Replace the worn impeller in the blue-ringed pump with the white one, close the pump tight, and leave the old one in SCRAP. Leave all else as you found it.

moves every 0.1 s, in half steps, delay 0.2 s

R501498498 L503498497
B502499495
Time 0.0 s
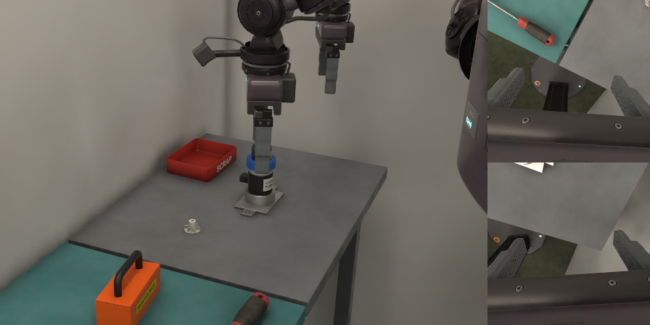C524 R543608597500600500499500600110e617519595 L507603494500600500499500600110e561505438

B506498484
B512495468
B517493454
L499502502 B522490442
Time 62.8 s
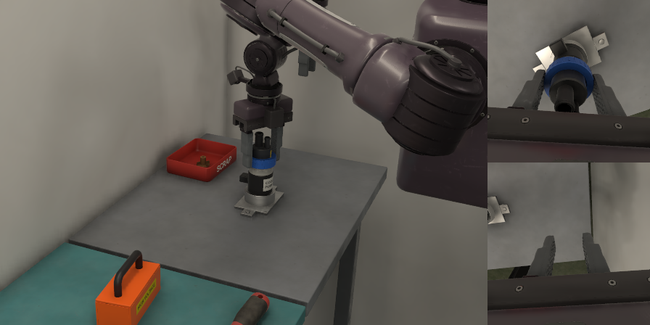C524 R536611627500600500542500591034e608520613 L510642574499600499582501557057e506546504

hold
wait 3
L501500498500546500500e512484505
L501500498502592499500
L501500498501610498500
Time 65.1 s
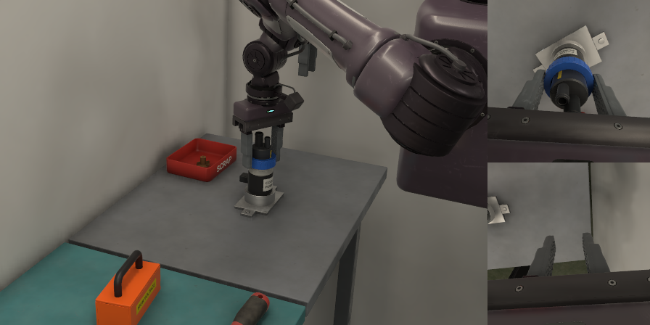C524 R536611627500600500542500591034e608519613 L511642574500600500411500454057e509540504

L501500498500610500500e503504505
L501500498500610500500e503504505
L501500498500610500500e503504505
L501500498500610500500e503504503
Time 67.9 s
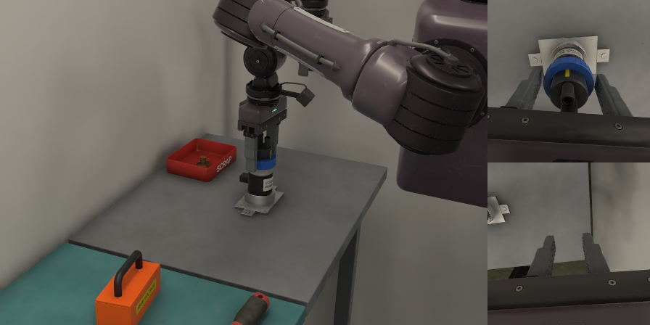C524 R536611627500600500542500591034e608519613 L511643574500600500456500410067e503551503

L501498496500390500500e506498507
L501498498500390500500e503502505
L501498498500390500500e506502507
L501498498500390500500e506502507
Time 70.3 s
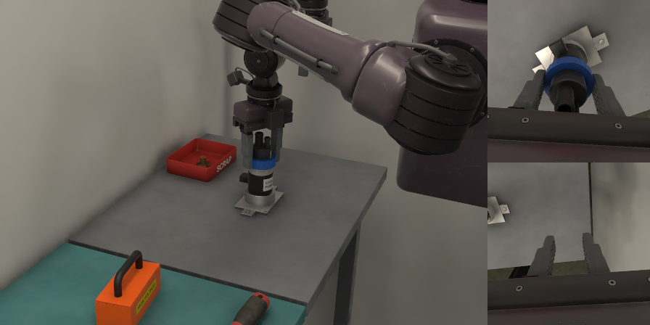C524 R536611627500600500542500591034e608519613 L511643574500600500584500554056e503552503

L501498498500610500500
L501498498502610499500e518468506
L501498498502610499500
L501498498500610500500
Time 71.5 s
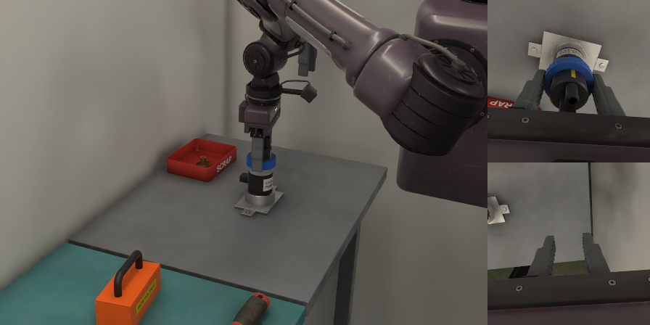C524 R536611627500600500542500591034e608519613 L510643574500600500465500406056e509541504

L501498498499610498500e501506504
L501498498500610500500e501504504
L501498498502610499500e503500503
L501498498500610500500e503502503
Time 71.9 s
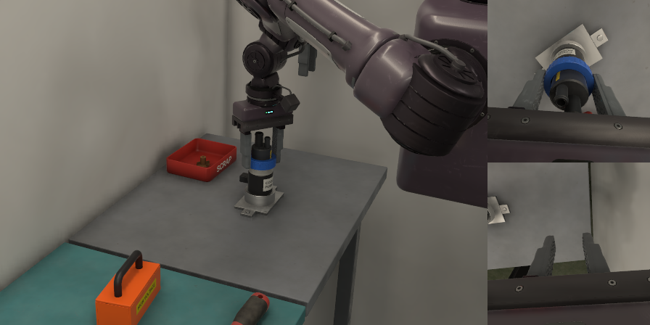C524 R536611627500600500542500591034e608519613 L510643574500600500407500463056e509541504

L501498498500610500500e503504503
L501498498501610498500e503502503
L501498498499610498500e503504503
L501498498500610500500e501506504
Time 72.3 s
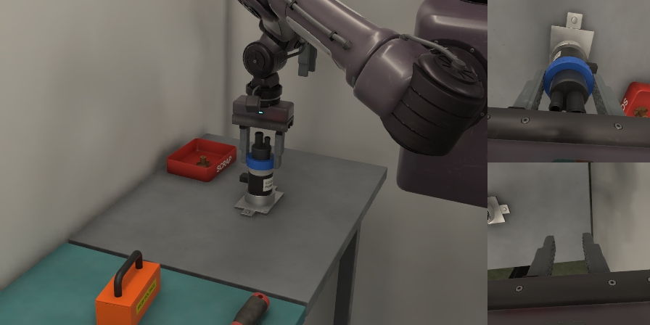C524 R536612627500600500542500591034e608519613 L510643574500600500410500544056e509541505

L501498498499606498511e503502503
L501498498499580498500
L501498498500550500500
L501498498500524500500
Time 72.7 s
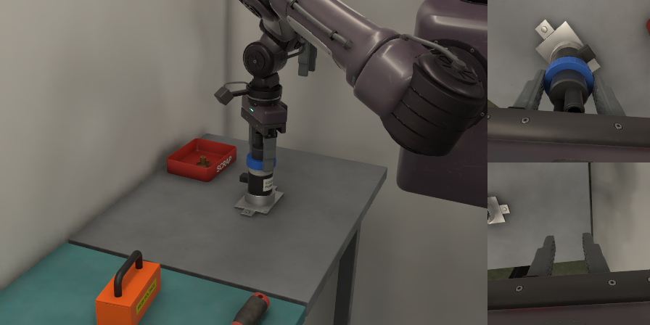C524 R536611627500600500542500591034e608519613 L510643574500600500469500595056e509541505

L501498496499508498500
L501498496
hold
hold
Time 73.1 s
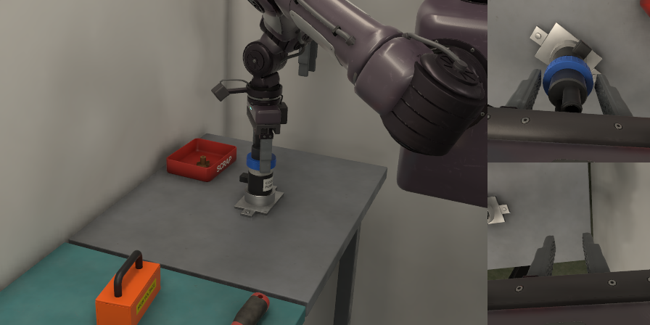C524 R536611627500600500543500591034e608519613 L510643574500600500485500599067e511539505

hold
L501498498500454500500
L501498498500406500500
L501500496500390500500
L500500494500390500500
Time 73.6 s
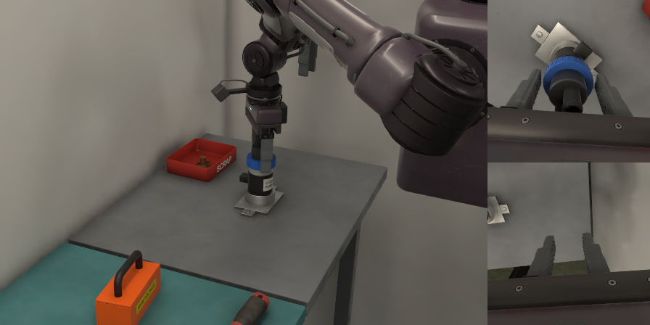C524 R536611627500600500542500591034e608519613 L511643574500600500471500596067e510540505

L501498496500390500500
L501498498498390501500
L503500497498392501500
L501500498500390500500e494522502
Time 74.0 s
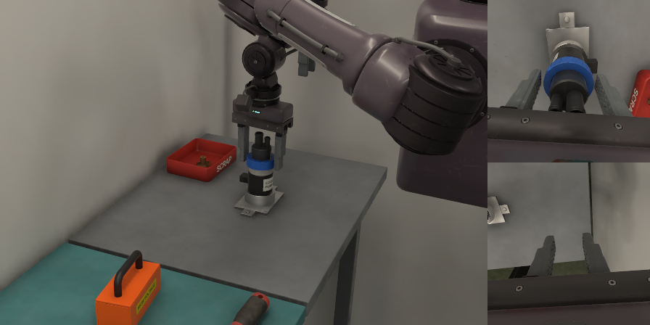C524 R536611627500600500542500591034e608519613 L510643574501600500409500542067e505547503

L501498496500390500500e501506504
L501498496500390500500e503500503
L501498498501392502500e503502503
L501498498501390502500e503504505
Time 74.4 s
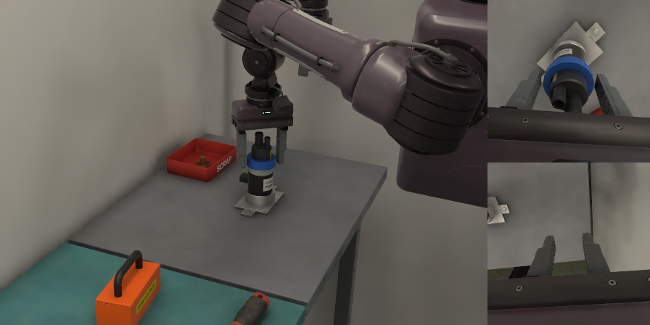C524 R536611627500600500542500591034e608519613 L510643574501600500408501461067e503551503

L501498498500390500500e503502505
L501498496500390500500e503502505
L501498496500390500500e503504505
L501498498500390500500e506502507
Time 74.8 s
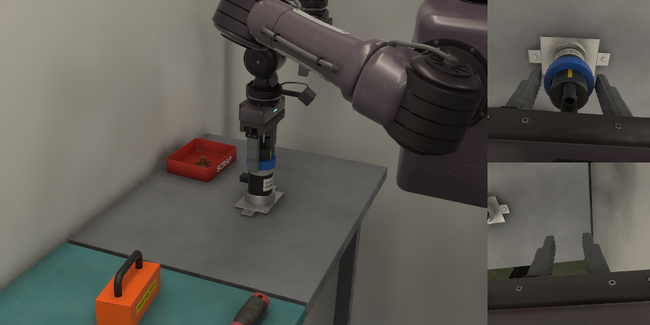C524 R536611627500600500542500591034e608519613 L510643574500600500466500406067e503551503

L501498498500390500500e505498505
L501498496500390500500e503502505
L501500496500390500500e503504505
L501500496500390500500e505500505
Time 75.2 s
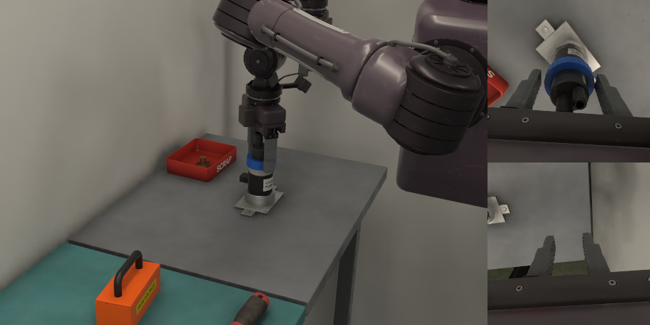C524 R536611627500600500542500591034e608519613 L510643574500600500547501412067e503551503

L501498498500390500500e503504503
L501498498500390500500e503506505
L501498496500390500500e506500507
L501498496500396500460
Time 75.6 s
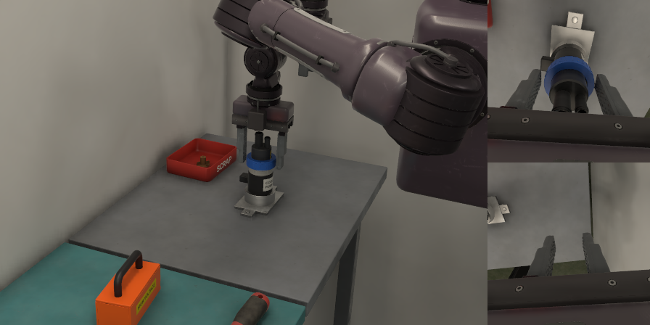C524 R536612627500600500542500591034e608520613 L510643574499600500594501466067e503551503

L501498498500420500460e499514502
L501500498500448500460
L501500496500476500500
L501498496500494500460
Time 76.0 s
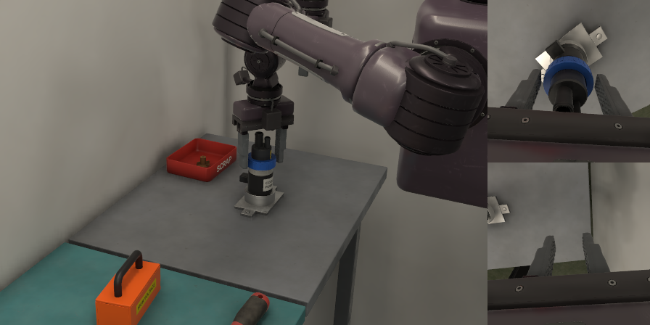C524 R536611627500600500542500591034e608519613 L510643574500600500588501548067e503553503

L501498496500500500490
L501498496500500500490
L501498496500500500490
hold
hold
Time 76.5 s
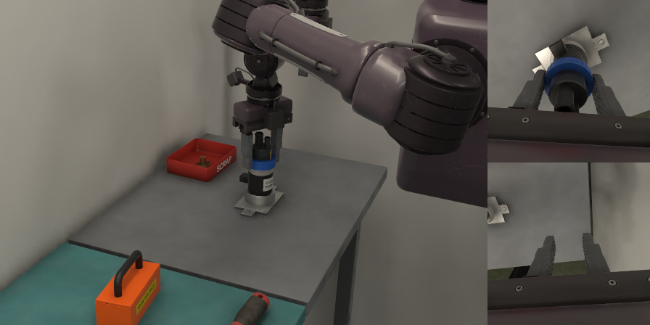C524 R536611627500600500542500591034e608519613 L510643574500600500582501557056e503553503

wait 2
L501500496500546500500
L501500496500594500500e511476503
L501500496500610500500
L501500496500610500500
L501500496502610499500e516472506
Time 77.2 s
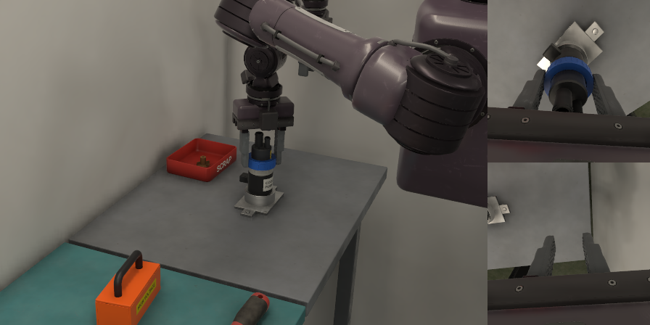C524 R536611627500600500542500591034e608519613 L510643574499600500599501516056e504551503

L501500496502610499500
L501500496500610500500
L501500496500608500500
L501500496500610500500e510492506
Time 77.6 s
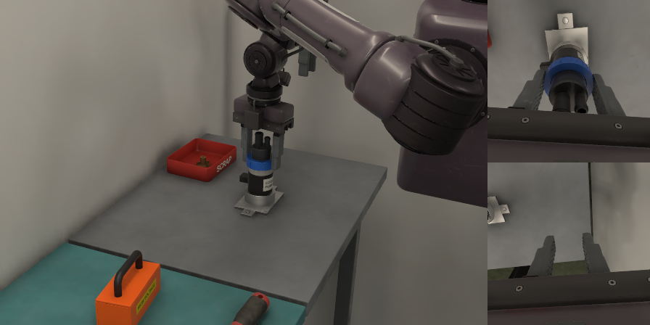C524 R536611627500600500542500591034e608519613 L511643574500600500578500437056e507544504

L501498496500610500500e505500505
L499498496500610500500e503504503
L499498498500610500500e503506505
L499498498500610500500e503504505
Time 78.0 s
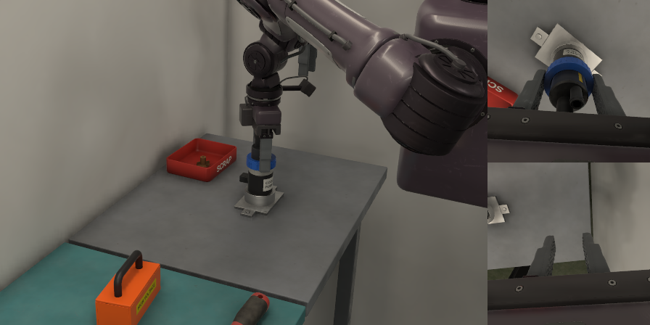C524 R536612627500600500542500591034e608519613 L511643574500600500506500400056e509541504

L499498498500610500500e503502505
L499498498500610500500e501504504
L499498498500610500500e503504503
L501498498502610499500e503502503
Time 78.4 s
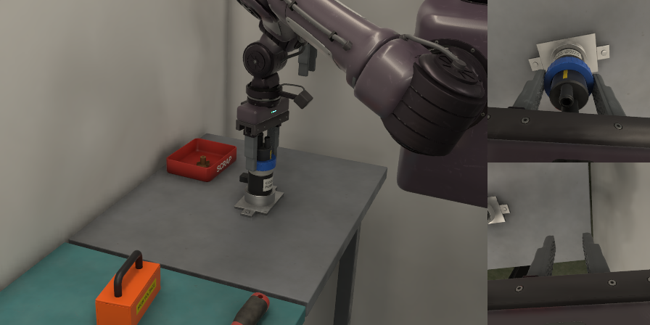C524 R536611627500600500542500591034e608519613 L511643574500600500430500429056e509541504

L501498498502610499500e501504504
L501498498502610499500e501504504
L501498498500610500500e503504505
L501498498499610498500e502508506
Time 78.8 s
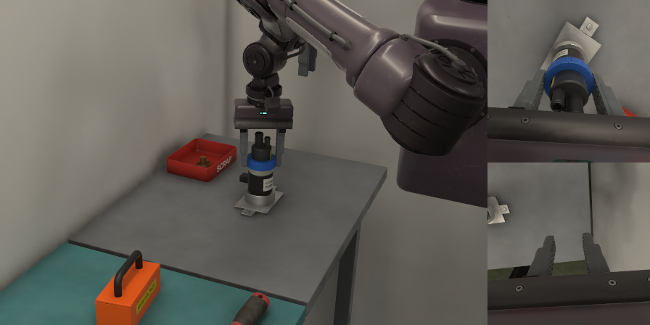C524 R536611627500600500542500591034e608519613 L510643574500600500400500504056e509541504

L501498498499610498500e503504505
L501498498499610498500e503504505
L501498498499606498511e503504505
L501498498499580498500
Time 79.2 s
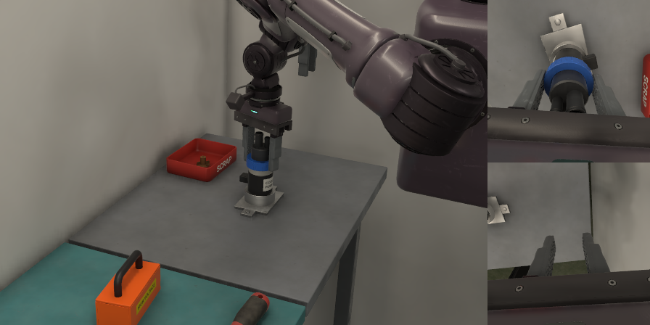C524 R536611627500600500542500591034e608519613 L510643574500600500436500577056e509541505

L501498498499552498500
L501498498500526500500
hold
hold
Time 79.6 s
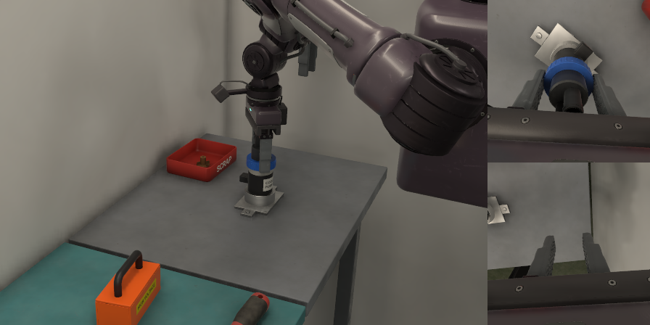C524 R536611627500600500542500591034e608519613 L510643574500600500484500599065e510540505

hold
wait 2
L503498497500452500500
L503498497500406500500
L499500496500392500500
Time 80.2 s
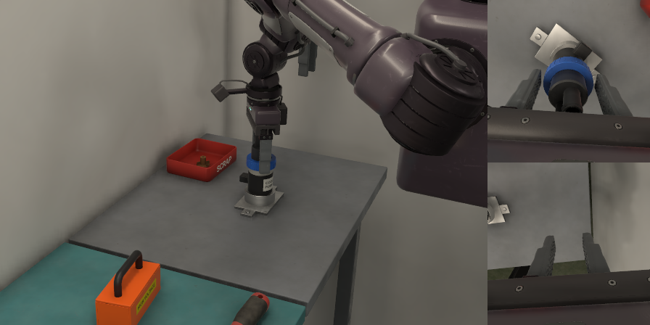C524 R536611627500600500543500591034e608519613 L510643574500600500485500599067e510540505

L499500496500392500500
L501498498500390500500
L501498498500390500500
L501498498500390500500
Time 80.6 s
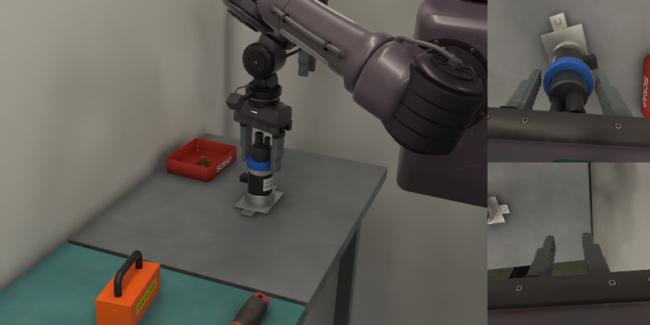C524 R536611627500600500542500591034e608519613 L510643574500600500421500561067e506546504

L501498496500390500500e497518503
L501500496500390500500e503502505
L501498498500390500500e503500503
L503498497500390500500e503504505
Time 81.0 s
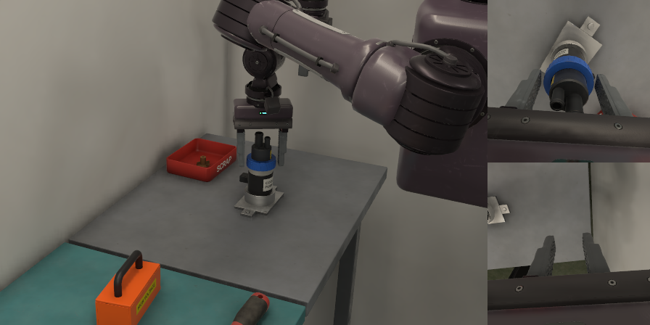C524 R536611627500600500542500591034e608519613 L510643574501600500402501481067e503552503

L501498496500390500500e503504505
L501498498500390500500e503504505
L501498498500390500500e503502505
L501498496498390501500e506502507
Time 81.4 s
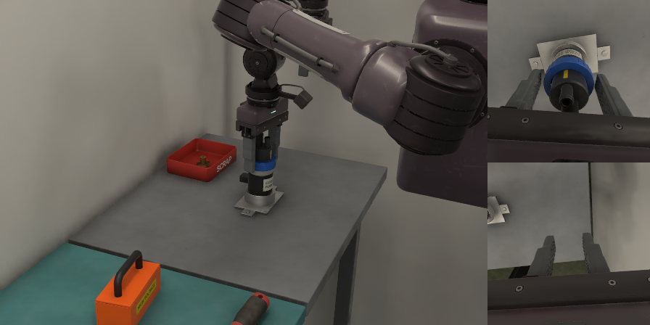C524 R536612627500600500543500591034e608520613 L510643574500600500448501415067e503552503

L501498496498392501500e506502507
L501498498500390500500e503504505
L501498498500390500500e505498505
L501500496500390500500e503502505
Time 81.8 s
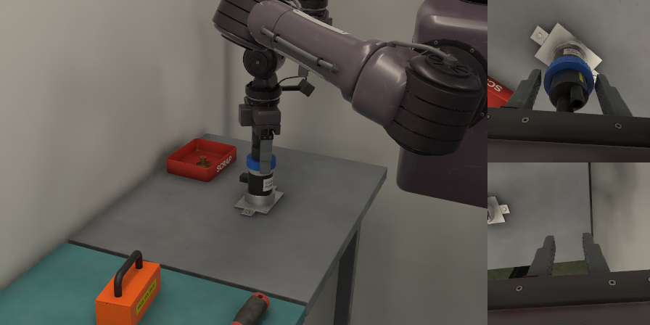C524 R536611627500600500542500591034e608520613 L510643574500600500528500404067e503552503

L501498496500390500500e503502505
L501500496500390500500e506500507
L501498498500390500500e503504505
L501498498500390500500e503504505
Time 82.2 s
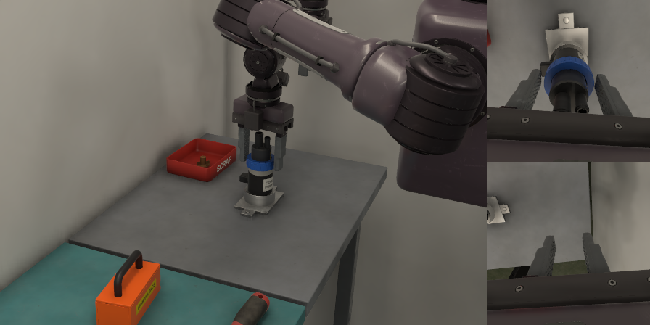C524 R536611627500600500542500591034e608519613 L510643574500600500590500457067e503551503

L501500496500394500460e506500507
L501498496500420500460
L501498498500450500460
L501500496500476500500
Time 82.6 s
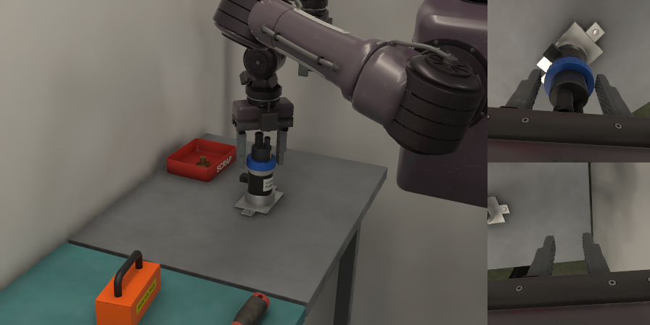C524 R536612627500600500542500591034e608520613 L510643574500600500593500536067e504551503

L501498496500492500460
L501498496500498500490
L501498496500500500490
L501498496500502500490
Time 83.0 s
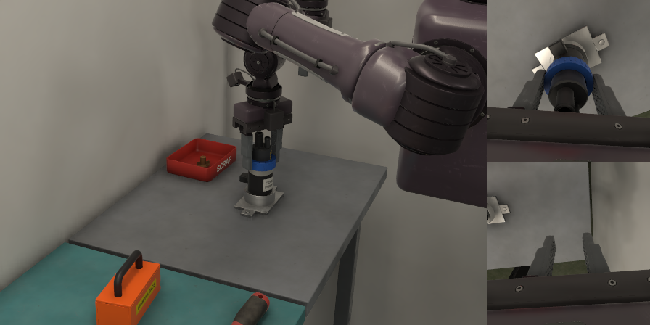C524 R536611627500600500542500591034e608519613 L510643574500600500582500557056e503553503

hold
L501498496500500500500
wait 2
L501498498500546500500e512484507
L501498498500592500500
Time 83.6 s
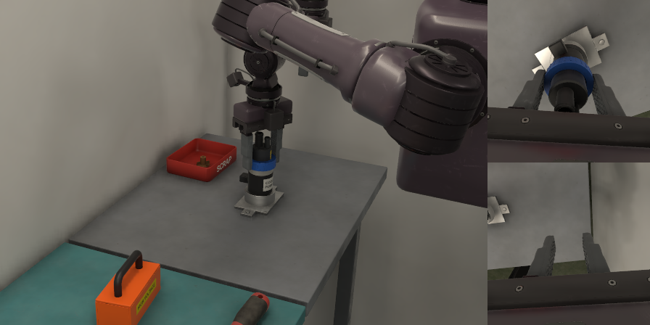C524 R536611627500600500542500591034e608519613 L510643574500600500582500557056e503553503

L501498498500608500500
L501498498500610500500e518470506
L501498496502610499500
L501498496502606499500
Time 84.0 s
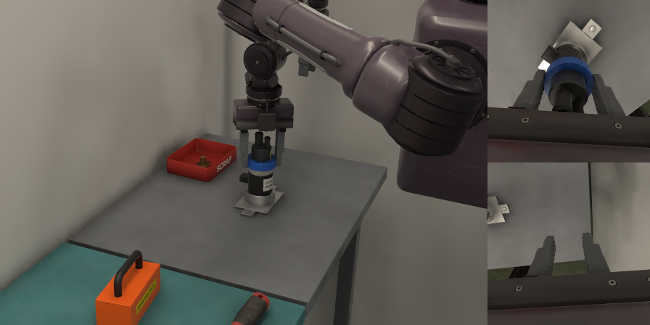C524 R536611627500600500542500591034e608520613 L510643574500600500600500506056e505548504

L501498496500580500500
L501498496500552500500
L501498496500538500500
L501498496500536500500e503502505
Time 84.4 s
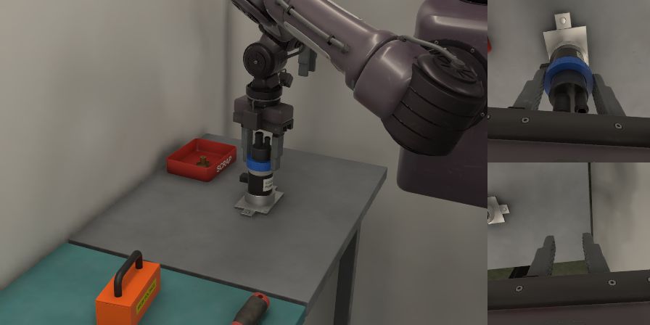C524 R536611627500600500543500591034e608520613 L511643574500600500578500437056e508542504

L501498498500536500500
L501498498500540500500e501506504
L501498498500566500500e499510502
L501498498500594500500e503504505
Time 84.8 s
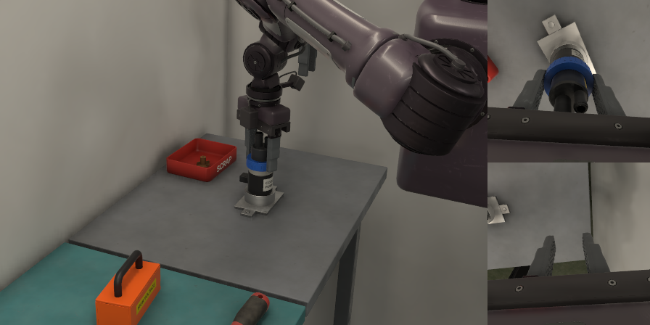C524 R536611627500600500542500591034e608519613 L511643574500600500556500417056e509541504

L501498498500608500500e503502503
L501498498502610499500e503500503
L501498498502610499500e501504502
L501498498502610499500e499506502
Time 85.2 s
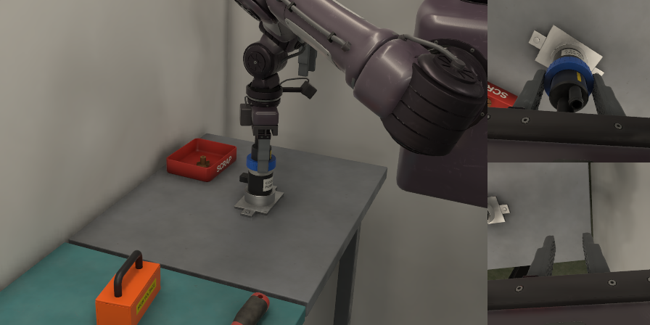C524 R536611627500600500542500591034e608519613 L511643574500600500496500400056e509542504

L501498498502610499500e503500503
L501498498501606498500e503502505
L501498498501588498500e499508504
L501498498499566498500
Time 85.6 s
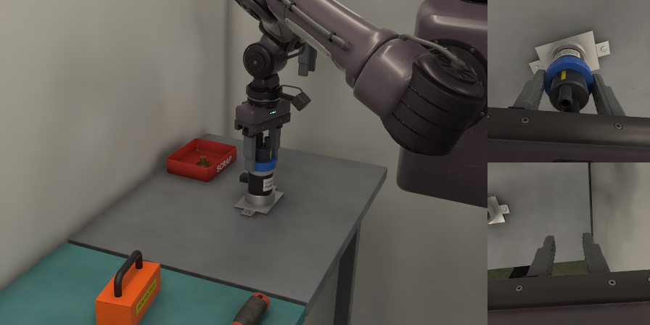C524 R536611627500600500542500591034e608519613 L511643574500600500423500436056e509541504

L501498498499554498500e501506504
L501498498501552498500e496510501
L501498498501552498500
L501498498499552498500e503502503
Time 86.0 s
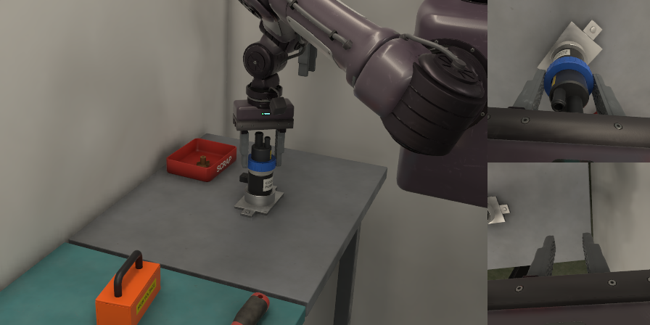C524 R536611627500600500542500591034e608519613 L510643574500600500401500486056e509541505

L501498498499554498500
L501498498500500500500
L501498496501480502490
L500498494500492500490
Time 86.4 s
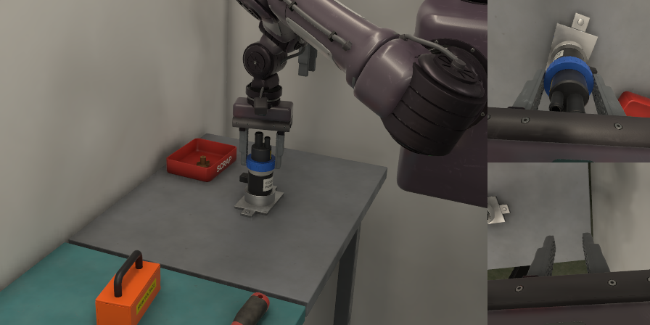C524 R536611627500600500542500591034e608519613 L510643574500600500403500523057e509541505

L500498494500500500490
hold
hold
L500498494500510500500
L500498494500524500500
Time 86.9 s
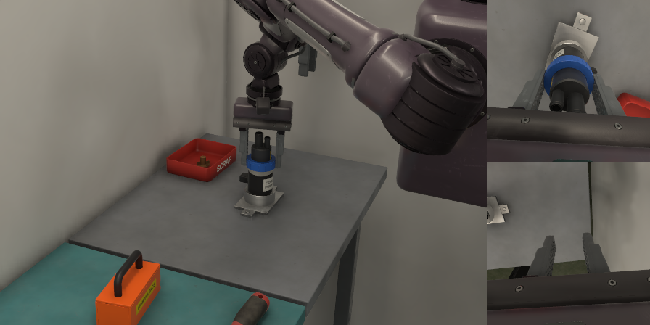C524 R536611627500600500543500591034e608519613 L511643575500600500401500514056e509542505

L500498494500536500500e503502503
L501498496500542500500
L501498498500542500500e503504505
L501498498500540500522
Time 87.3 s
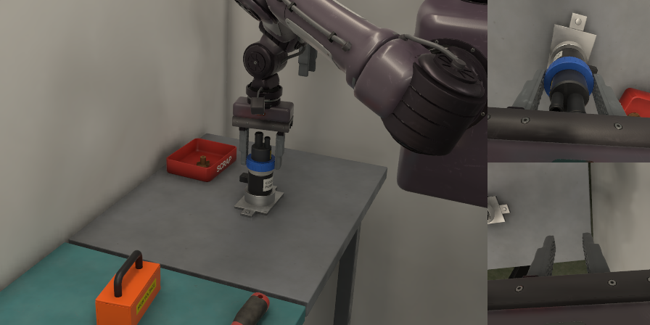C524 R536611627500600500542500591034e608519613 L510643574500600500404500528058e509542504

L501500498500530500500e498508501
L501500498500518500500
hold
hold
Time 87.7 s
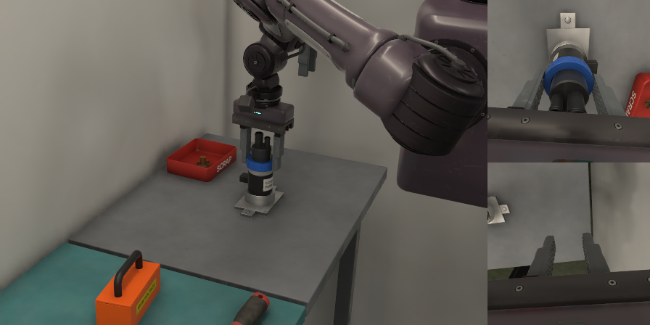C524 R536611627500600500542500591034e608519613 L510643574500600500413500550057e508542504

L501498496
hold
hold
L501498498
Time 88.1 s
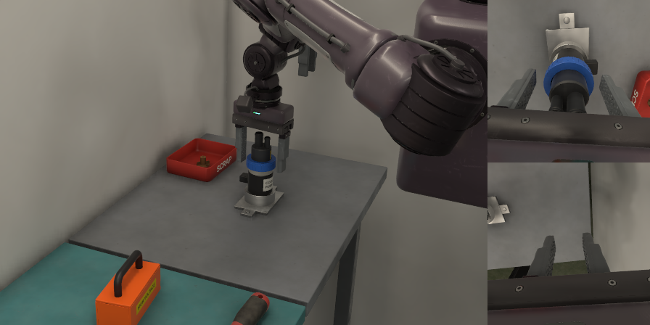C524 R536611627500600500543500591034e608520613 L510644574500600500414500551080e508542504

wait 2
L501494498
L501476498
L501454496
L501430496
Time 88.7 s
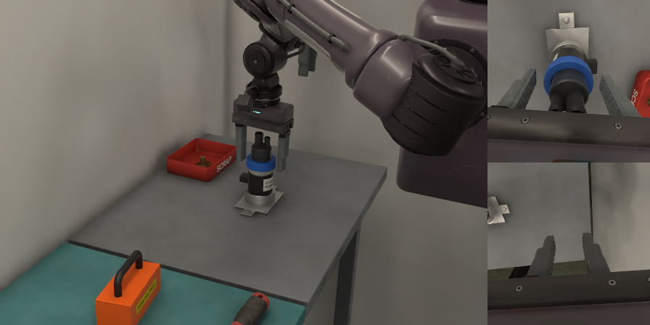C524 R536611627500600500542500591034e608520613 L510643574500600500414500552080e509542504

L501412496
L497410488
L491420475
L479444450
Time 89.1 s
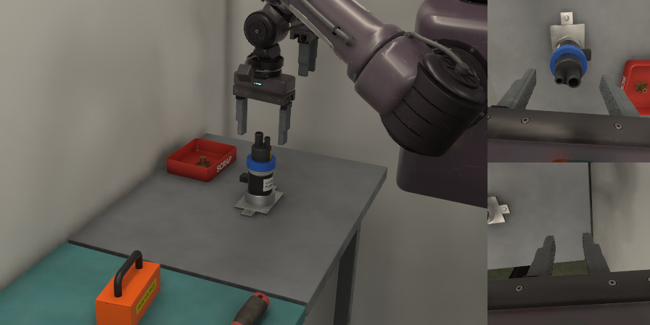C524 R536611627500600500542500591034e608520613 L510627574499600500414500552080e510534501

L469468430
L470484431
L478490448
L489496472500500500500
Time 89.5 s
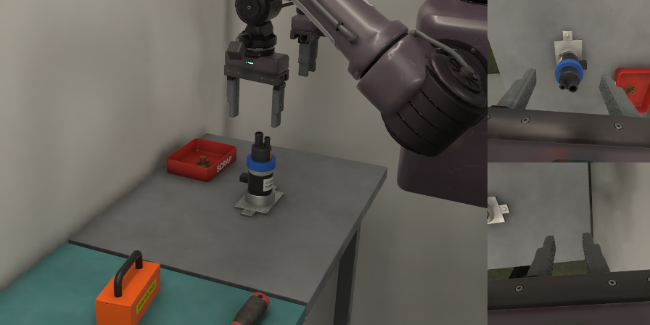C524 R536611627500600500543500591034e608520613 L505616563500600500414500551080e507526490

hold
L503500497
hold
hold
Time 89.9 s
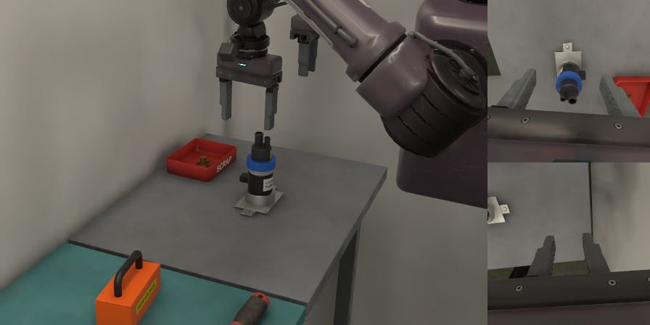C524 R536611627500600500542500591034e608520613 L503615558500600500414500552080e504524484

hold
hold
L501498498
hold
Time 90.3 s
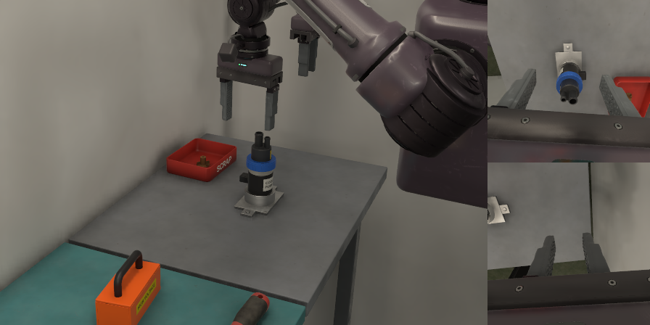C524 R536611627500600500543500591034e608520613 L503615558500600500414500552080e504524484

hold
hold
hold
hold
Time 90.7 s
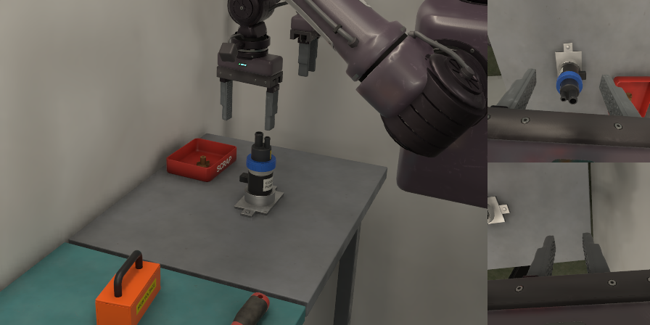C524 R536611627500600500542500591034e608520613 L503615558500600500414500551080e504524484

hold
hold
hold
hold
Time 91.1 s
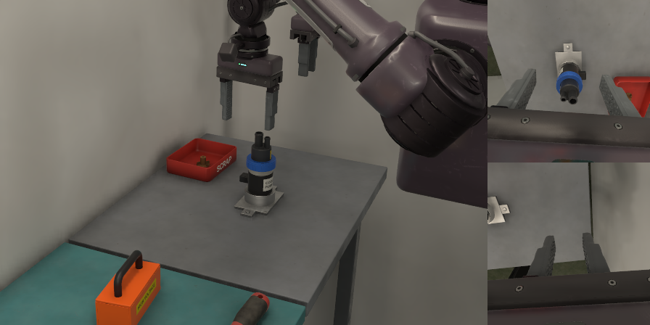C524 R536611627500600500542500591034e608520613 L503615558500600500414500551080e504524484

done
